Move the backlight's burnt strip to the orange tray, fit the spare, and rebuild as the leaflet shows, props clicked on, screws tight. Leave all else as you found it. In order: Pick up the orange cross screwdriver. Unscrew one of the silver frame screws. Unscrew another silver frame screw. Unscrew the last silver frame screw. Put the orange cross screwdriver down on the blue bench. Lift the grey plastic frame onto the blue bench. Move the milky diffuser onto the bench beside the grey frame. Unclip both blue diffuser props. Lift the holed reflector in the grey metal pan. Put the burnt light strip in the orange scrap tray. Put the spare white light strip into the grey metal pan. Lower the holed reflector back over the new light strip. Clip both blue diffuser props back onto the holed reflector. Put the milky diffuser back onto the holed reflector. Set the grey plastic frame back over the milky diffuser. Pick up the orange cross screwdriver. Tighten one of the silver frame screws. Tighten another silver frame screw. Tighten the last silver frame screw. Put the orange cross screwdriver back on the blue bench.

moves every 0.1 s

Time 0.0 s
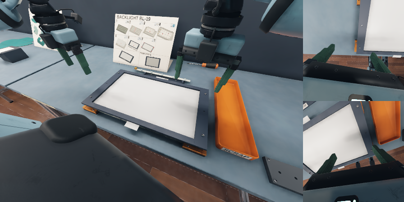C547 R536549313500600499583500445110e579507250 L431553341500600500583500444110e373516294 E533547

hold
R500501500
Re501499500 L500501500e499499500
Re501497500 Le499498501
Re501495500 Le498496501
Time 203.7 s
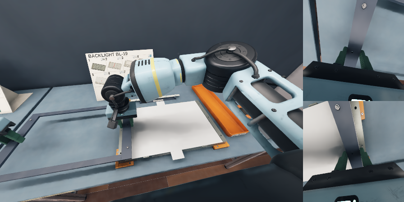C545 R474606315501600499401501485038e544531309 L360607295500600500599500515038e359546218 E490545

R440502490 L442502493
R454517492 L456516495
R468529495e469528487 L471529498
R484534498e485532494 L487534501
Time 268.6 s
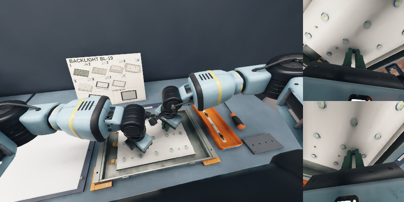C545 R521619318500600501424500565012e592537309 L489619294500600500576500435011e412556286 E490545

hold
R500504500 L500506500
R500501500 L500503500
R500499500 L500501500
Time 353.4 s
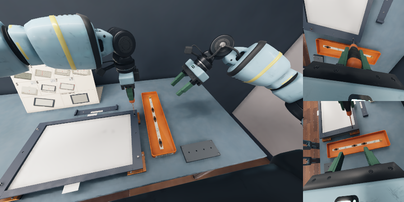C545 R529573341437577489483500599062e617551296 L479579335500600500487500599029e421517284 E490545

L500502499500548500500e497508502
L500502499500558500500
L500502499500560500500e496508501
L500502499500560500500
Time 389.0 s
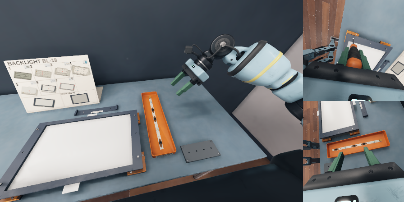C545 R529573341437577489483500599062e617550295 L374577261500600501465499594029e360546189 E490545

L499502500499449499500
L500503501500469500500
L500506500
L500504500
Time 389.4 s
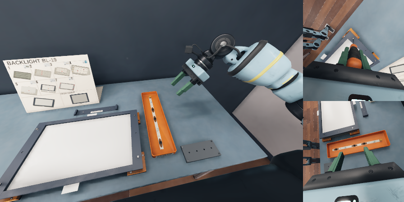C545 R529573341437577489483500599062e617551295 L374578261500600501433499574029e360546189 E490545

L500502500500500500500
hold
hold
L500502499500524500500
Re500500499 L500502499500548500500e500504500
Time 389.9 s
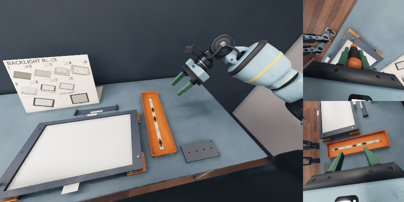C545 R529573341437577489483500599062e617551295 L374578261500600501452499588029e360546189 E490545

L500502499500556501500
L500502499499557501500
L499502499499557501500
L499502498499557501500
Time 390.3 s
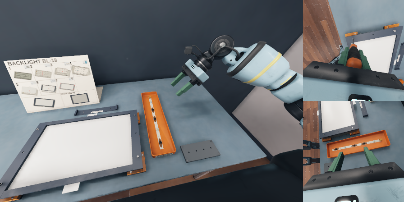C545 R529574341437577489483500599062e617551296 L374578261500600501534499594029e360547189 E490545

L498502498500557501500
L498502498500558501500e501502500
Re500499500 L498502499499557501500
L498502499499557502500e501501502
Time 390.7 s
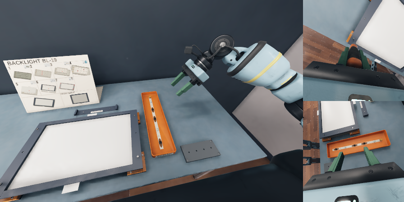C545 R529573341437577489483500599062e617551296 L374578261501600501593499536029e360548188 E490545

L498502500499558502500
L498502500500557502500
Re499500500 L498502500500556502500e500502501
L498502500500557502500
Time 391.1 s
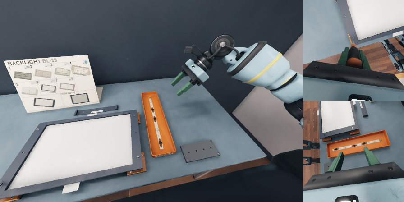C545 R529573341437577489483500599062e617552296 L373579261501600501588500453029e360548188 E490545

L498502501500557502500
L498502501500557502500
L498502501500557502500
L498502501500557501500e501501502
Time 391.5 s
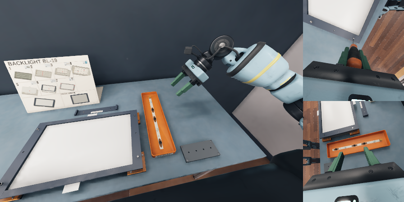C545 R529574341437577489483500599062e617552296 L373579261501600501522501402029e360548188 E490545

Re501496500 L499502501500556502500
L499502501500558502500
L499502501500559502500
L500502501500559501500
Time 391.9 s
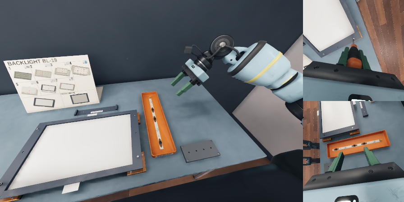C545 R529573341437576489483500599062e617550296 L373578261501600501439501420029e360548189 E490545

L500501501500554501500e501501502
L500496501500533501500
L499492500500506501500
L499493500500475500500
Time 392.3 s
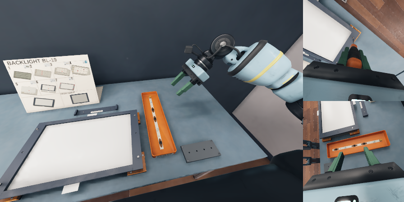C545 R529573341437577489483500599062e617550295 L373576261500600501417500444029e360547190 E490545

L500497499500453499500
L500499499500444499500
Re499500500 L500500499500442500500e500502500
L500500499500442500500
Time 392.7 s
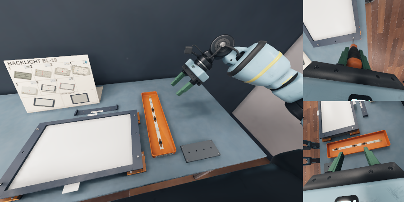C545 R529573341437577489483500599062e617551296 L373576261500600501487501401029e360548190 E490545

L500500499500443499500
L500501498500443499500
L500500499500443499500
L501500500500443499500e501501501
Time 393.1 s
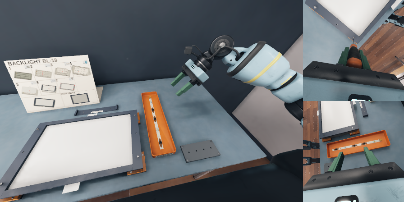C545 R529574341437577489483500599062e617551296 L373577261500600501566500425029e360547189 E490545

L501501500500443499500
L501500499500444500500
L501500499500444499500
Re500499500 L501500500500443499500e500502501
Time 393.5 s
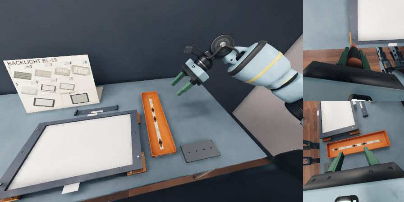C545 R529573341437577489483500599062e617551296 L373576260500600501600500500029e360547188 E490545

L501500500500443499500
L501500501500444499500
L501501501500444499500
L501500501500443499500
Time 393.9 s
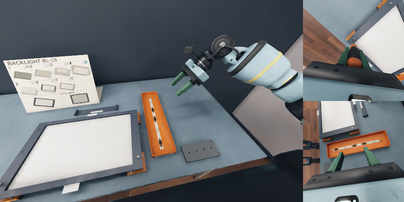C545 R529573341437577489483500599062e617551295 L374577261500600501566499575029e360547189 E490545

L501500501500443499500
Re500499500 L500500501500443500500e500502502
L500500501500443500500
L500500501500443499500
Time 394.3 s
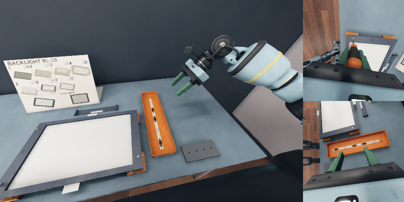C545 R529573341437577489483500599062e617550295 L374577261500600501486499599029e360547189 E490545

L500501501500444499500
L500501501500449500500
L500504501500469500500
L500505500
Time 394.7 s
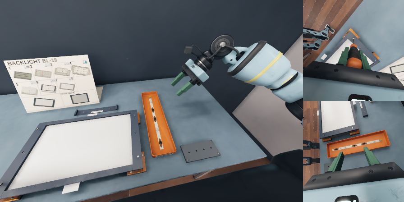C545 R529573341437577489483500599062e617551295 L374578262500600500434500575029e360546189 E490545

L500504500
L500502499500500500500
hold
hold
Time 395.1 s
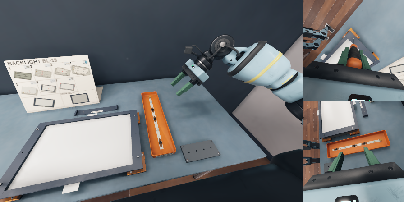C545 R529573341437577489483500599062e617551295 L374578261500600501433499574029e360547189 E490545

L500502500500524500500e500502500
L500502500500547501500
L500502499500556501500
Re499499500 L499502499500557501500e500503500
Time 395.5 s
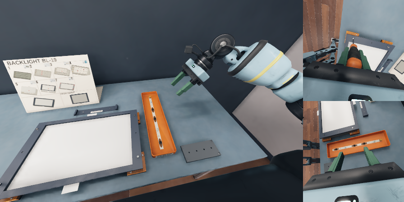C545 R529573341437577489483500599062e617550295 L374578261500600501492499600029e360546188 E490545

L499502499499558501500
L499502499499558501500
L499502499499557501500
L499502499500557501500
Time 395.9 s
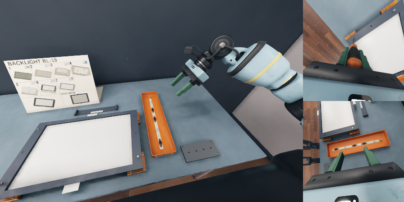C545 R529574341437577489483500599062e617551296 L374579261500600501570499571029e360547189 E490545

L498502499500557501500e501502500
L498502499500557501500
L498502499500557502500
L498502500500557502500
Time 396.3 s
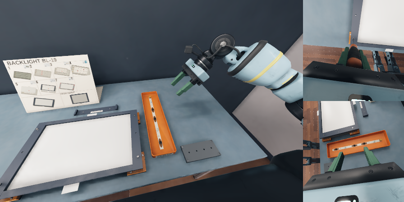C545 R529573341437577489483500599062e617551295 L374578260501600501600499494029e360547188 E490545

Re499500500 L498502500499557502500e500502502
L498502501499557502500
L498502501500557502500
L498502501500557501500
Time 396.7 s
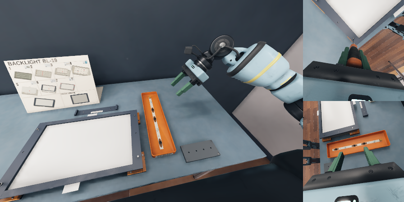C545 R529574341437577489483500599062e617551296 L373579261501600501561500421029e360548189 E490545

L498502501500557501500
L499502501500557502500e501501501
L499502501501557502500
L499502501501558501500
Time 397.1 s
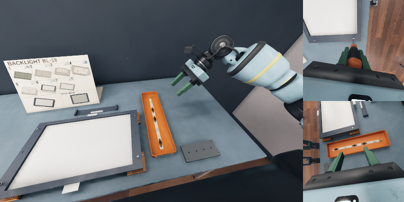C545 R529573341437577489483500599062e617551296 L373578261501600500490500401029e360548189 E490545

L499502501500559501500
L500502502500559502500e501501502
Re500498500 L500500501500553502500
L500496501501533501500
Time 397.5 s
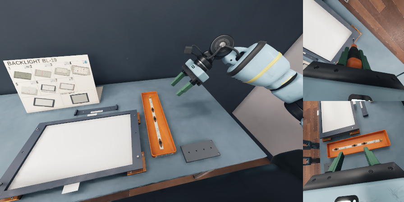C545 R529573341437577489483500599062e617551296 L373578262500600500415500447029e360547189 E490545

L499492500501506500500
L499494499500475500500
L500497499500453500500e501501502
L500499499500444499500
